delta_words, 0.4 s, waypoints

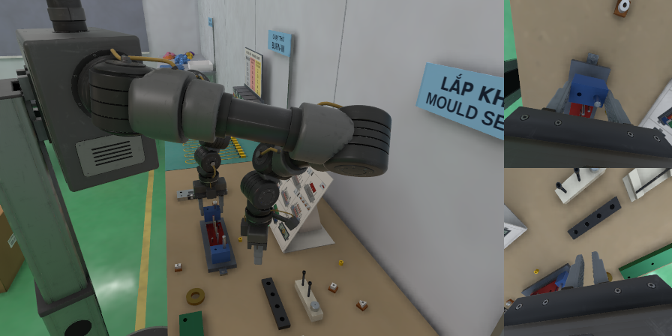R 17 585 612, 0 100 0, -10 0 -99, 16. L -146 648 910, 0 100 0, 97 0 25, 58. Base. Camera 728, 0 46 89, 100 0 0

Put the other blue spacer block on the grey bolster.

R right 0 L down 28 tipaway 0 close 13 B500500500
